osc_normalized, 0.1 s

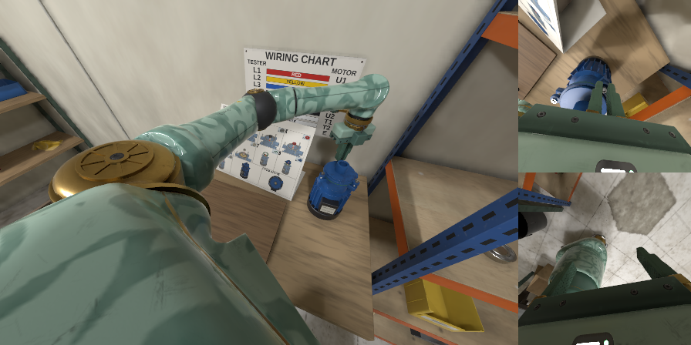R 258 -288 -13, 0 -1 -100, -12 -99 1, 110. L 590 274 214, -1 0 -100, 92 -40 0, 9. Base. Head 55 46. Camera 104 66 599, 40 57 -72, 82 -57 0

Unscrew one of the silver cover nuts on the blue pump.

[0.000, 0.000, 0.000, 0.000, 0.000, 0.000, -1.00, 0.003, -0.002, 0.000, 0.000, 0.002, -0.171, 1.00, 0.000, 0.000, 0.000, 0.000, 0.000]
